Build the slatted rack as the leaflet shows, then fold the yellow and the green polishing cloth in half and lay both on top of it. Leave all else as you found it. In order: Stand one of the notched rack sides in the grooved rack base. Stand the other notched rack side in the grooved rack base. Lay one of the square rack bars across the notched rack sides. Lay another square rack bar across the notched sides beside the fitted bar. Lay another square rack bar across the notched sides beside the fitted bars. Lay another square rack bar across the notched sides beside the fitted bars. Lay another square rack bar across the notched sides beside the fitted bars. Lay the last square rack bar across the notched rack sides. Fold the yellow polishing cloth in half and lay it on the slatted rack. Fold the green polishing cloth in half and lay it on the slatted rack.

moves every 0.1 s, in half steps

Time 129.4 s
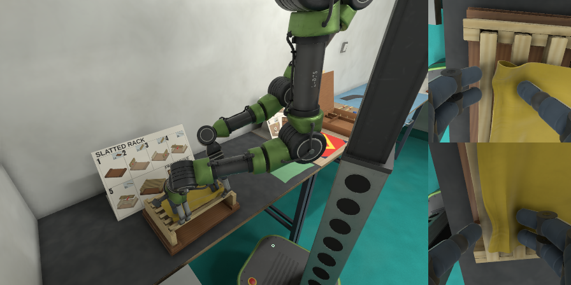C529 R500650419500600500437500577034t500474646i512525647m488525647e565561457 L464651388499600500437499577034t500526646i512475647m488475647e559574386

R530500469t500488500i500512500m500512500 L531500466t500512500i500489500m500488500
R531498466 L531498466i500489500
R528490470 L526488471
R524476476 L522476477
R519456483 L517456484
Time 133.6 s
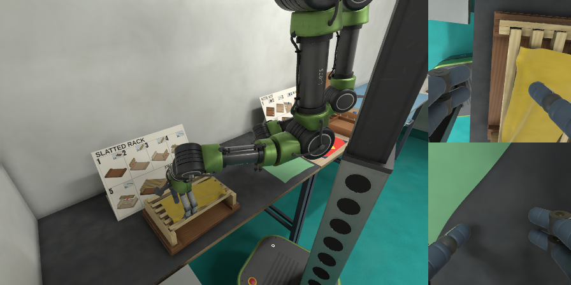C529 R552669487500600500483500401058t500462646i512536647m488537647e627574473 L470633381500600500437499577057t500538645i512463647m488464646e564573389

hold
hold
B500500497
B500501490
B500503478
B500504466
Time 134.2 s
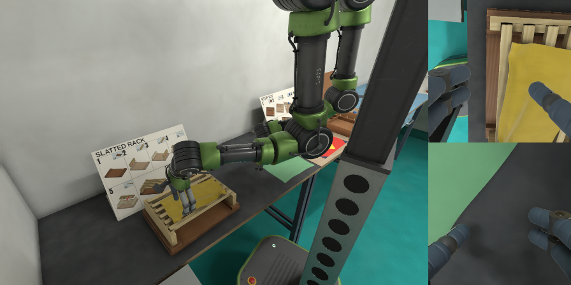C529 R555669489499600500479500402058t500462646i512536647m488537647e628574472 L468633386499600500440499580057t500538645i512463647m488464646e563573390

B499506454
B499507445
B500508436
B500509429
B500510423
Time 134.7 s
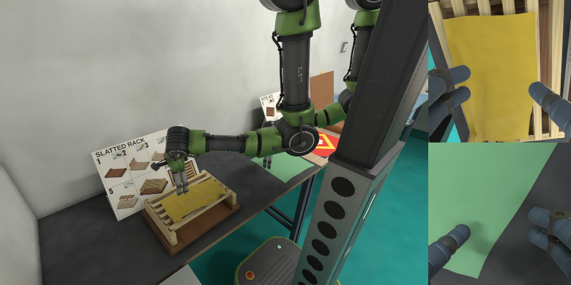C529 R567669492500600500461500408058t500462646i512536647m488537647e636574461 L463633408500600500456499590057t500538645i512463647m488464646e556573393

B500510420
B500510418
B500510417
B500510418
B500510422
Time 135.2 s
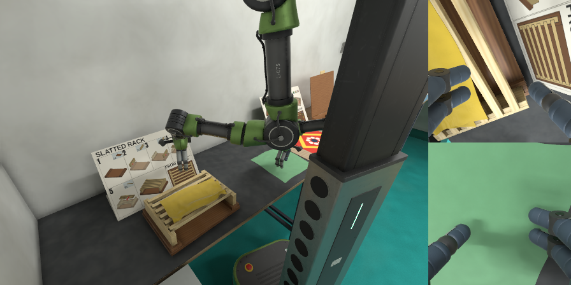C529 R589669492500600501434500425058t500462646i512536647m488537647e644574443 L463633446500600500487500599057t500538645i512463647m488464646e548573401

B499509428
B499508435
B500507444
B500506454
B500504464
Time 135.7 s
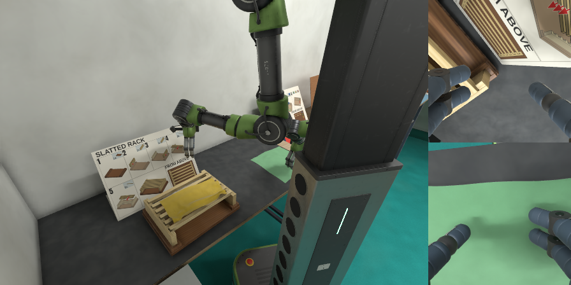C529 R602669489500600501420500440058t500462646i512536647m488537647e646574428 L469633469500600500507500600057t500538645i512463647m488464646e544573409

B500503475
B500501487
hold
hold
hold
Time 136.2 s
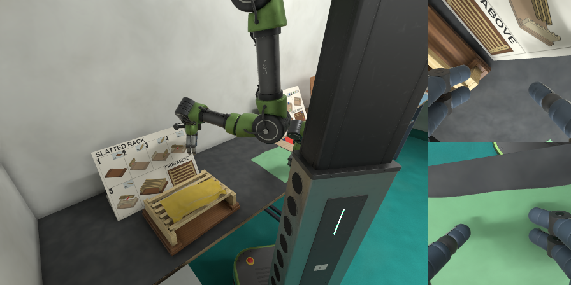C529 R605669488500600501418500443058t500462646i512536647m488537647e646574425 L471633473500600501511500599057t500538645i512463647m488464646e543573410

hold
hold
R498490496 L521506517500506500500
R498484495 L544512539500512500500
R499492492 L576522566500520500500
R499504494 L599528587500526500500
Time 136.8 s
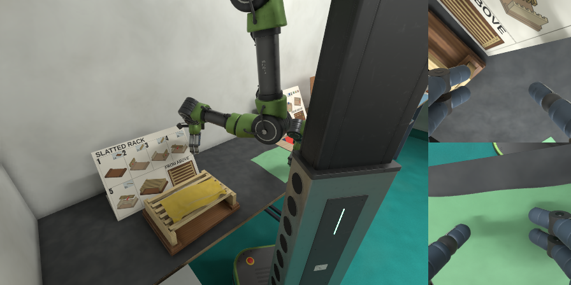C529 R604667488500600501418500443058t500462646i512536647m488537647e647574425 L474634476500600500514500599057t500538645i512463647m488464646e542573408

R500510496 L613534598500530500500
R499508498 L620536604502532499500
L624538604502532499500
L628538602502532499500
L631538599502532499500
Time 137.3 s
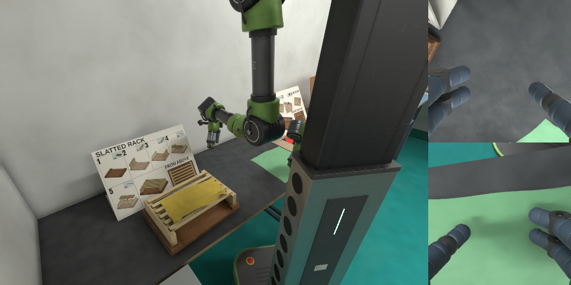C529 R604669487500600501418500443058t500462646i512536647m488537647e647574425 L496641495499600500533501594057t500538645i512463647m488464646e534574406

L633538595502532499500
L635538590502532499500
L638540587501534497500
L641540579501534497500
L645542572501534497500
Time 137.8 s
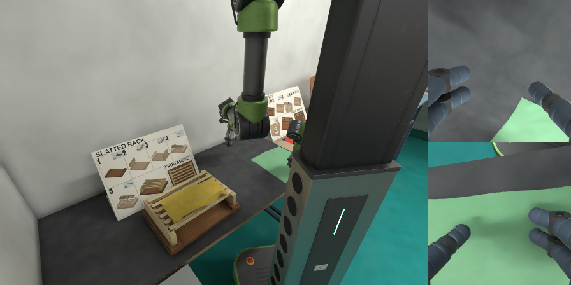C529 R604669487500600501418500443058t500462646i512536647m488537647e647574425 L524649515499600499555501584057t500538645i512463647m488464646e527575417

L651542561501534497500
L655544550502534499500
L656544539502532499500
L658544529502532499500
L658544525501532497500
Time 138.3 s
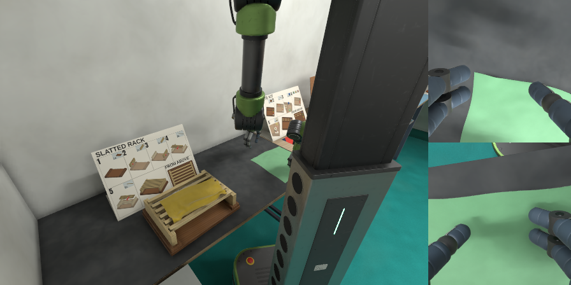C529 R604669487500600501418500443058t500462646i512536647m488537647e647574425 L553658525499600500572501570057t500538645i512463647m488464646e528574432

L652546521501530497500
L619548516501524497500
L581548509501516497500
L544536504
hold
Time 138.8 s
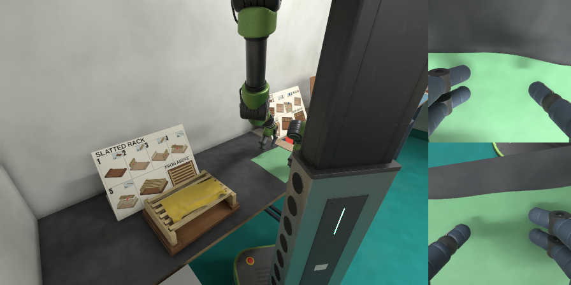C529 R604669487500600501418500443058t500462646i512536647m488537647e647574425 L575668528500600500582500558057t500538645i512463647m488464646e535571446

hold
L501502497500500500500
hold
hold
R497516499498500501500 L498514496
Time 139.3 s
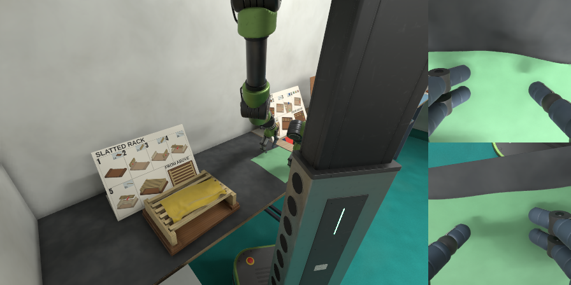C529 R604669487500600501418500443058t500462646i512536647m488537647e647574425 L576669528500600500582500558057t500538645i512463647m488464646e536571447

R495530498496500502500 L497530493499500503500
R494542496 L497540493
R496542495 L498540495
R497530497 L498528495
hold
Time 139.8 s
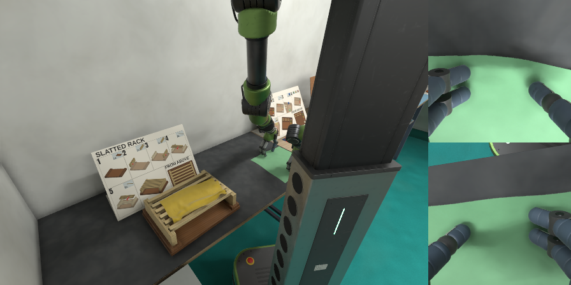C529 R604675487499600499418499443058t500462646i512536647m488537647e644574428 L575675527499600499582501558057t500538645i512463647m488464646e537569451

hold
hold
Ri500501500
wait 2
Rm500501499
Ri500500499m500500499 L500504496498502501500
Rt500504500i500497500m500497500 Lt500496500i500503500m500503500
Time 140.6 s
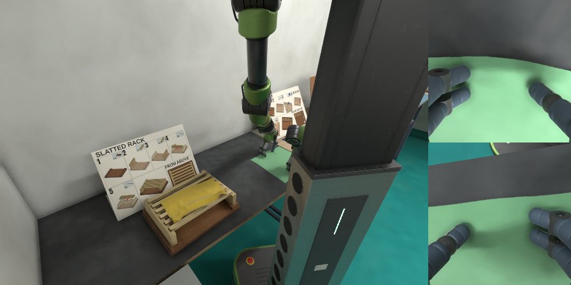C529 R603675487499600499418499443058t500462645i512536647m488537646e644574428 L575675527499600500582501558057t500538645i512463647m488464646e537569452

Rt500509499i500493499m500493500 Lt500492499i500506499m500506499
R500504500499500503500t500514498i500489499m500489499 Lt500486497i500511498m500511498
R499504498497500503500t500518496i500486498m500487498 Lt500482496i500514498m500512498
R499502498t500517497i500487498m500487498 L498502495499500503500t500483496i500513498m500511498
Rt500514497i500489498m500489498 Lt500488498i500512499m500510499
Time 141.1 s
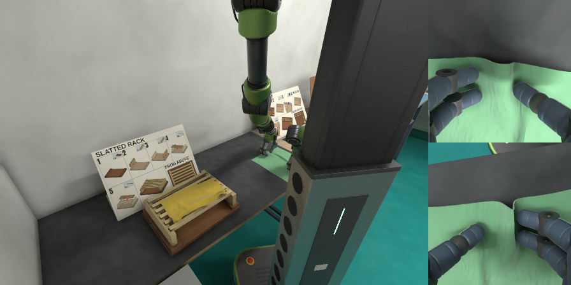C529 R603676487498600498418498443027t500479642i512523645m488523645e643574428 L575676527498600499582502557028t500520642i512473645m488477644e538569452

Rt500506499i500493499m500494499 L501500497498500501500t500495500m500506500
Rt500502501i500496500m500496500 Lt500499502i500506500
Rt500497502i500500501m500501501 L504500498t500502502m500501501
R500500500t500494503i500503502m500504502 Li500502501m500499501
Rt500493503i500505502m500506502 L503500497500500500500t500503501i500501500m500498501
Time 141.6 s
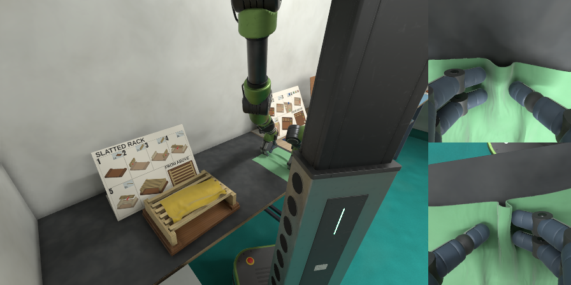C529 R603676487498600498418497443022t500481643i512520645m488520645e643574428 L575676527498600498582503557021t500518643i512478646m488481645e538569452

R500500500499500503500t500496502i500503501m500503501 Lt500504502i500500501m500498501
R500502500t500495502i500502501m500501501 Lt500505502i500499501m500497501
Rt500498502i500499501m500498501 L501502497498500501500t500503502i500501501m500500501
R500504500t500501501i500498500m500498500 Lt500500501i500501500m500502500
Rt500507498i500493498m500493498 L502504495t500494499i500505499m500506499
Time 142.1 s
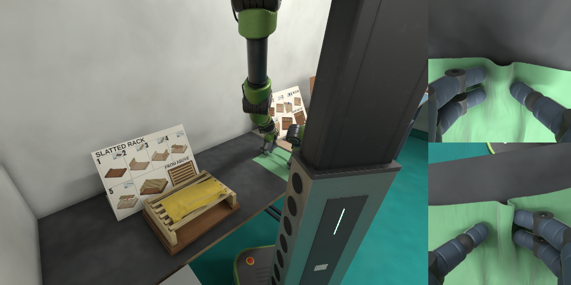C529 R603676487497600498418497443024t500481644i512521647m488521647e643574428 L576676527497600498582503557023t500519644i512478646m488480646e538568453

Rt500513495i500488496m500488496 L502506495499500503500t500489496i500511497m500511497
R498506501499498503500t500514495i500489496 Lt500487495i500512496m500511496
Ri500491498m500492498 Lt500489496i500510497m500509497
R499500498499500503500t500507498i500493499m500494499 Lt500493498i500509498m500506498
R499500498 Li500507499m500504499
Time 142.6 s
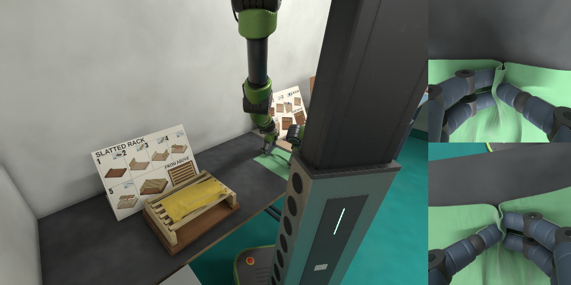C529 R603676488496600497418495442000t500494640i512511643m488509643e643574428 L576676527496600498582505557000t500506640i512489643m488491643e539568453

R500502500t500504499i500494498m500496499 L501500497498500501500t500497500i500506500m500504500
R500502500498500501500t500504499i500494498m500496499 Lt500497499i500505499m500505499
L501502497t500496499i500505499m500506499
Rt500504499m500496499 Lt500495499i500506499
Rt500505499m500495499 Lm500506499
Li500506498m500507498
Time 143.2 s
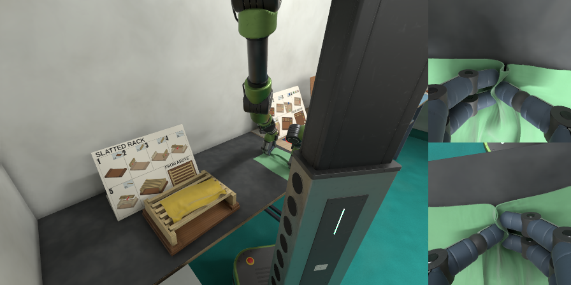C529 R603676488496600496418494443000t500495640i512509644m488508643e643574428 L576676526496600497582505557000t500504641i512491644m488491644e539568454

R500502500i500493498 L501504497500502500500t500494498i500507498m500508498
Rt500505498m500494498
Rt500506498i500492498
Li500508497m500509497
L501504497t500494497
Ri500492497
Rt500507497m500493498
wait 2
Ri500491497
R500496500502500499500 L501496497
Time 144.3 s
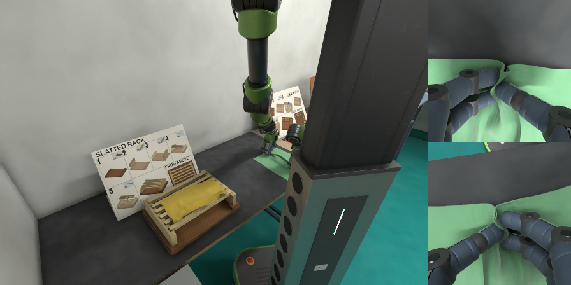C529 R603676488496600496418494443000t500496641i512509645m488508645e643574428 L576676526495600497582506557000t500504641i512491644m488492645e539568454

R500482500m500493497 L501482497502500499500
R500464500503500497500 L499464498503500497500
R499444498505500496500t500508497 L499446498505500496500t500493497
R500424496m500493497 L498424496505500496500
R499404494505500496500 L498404495505500496500
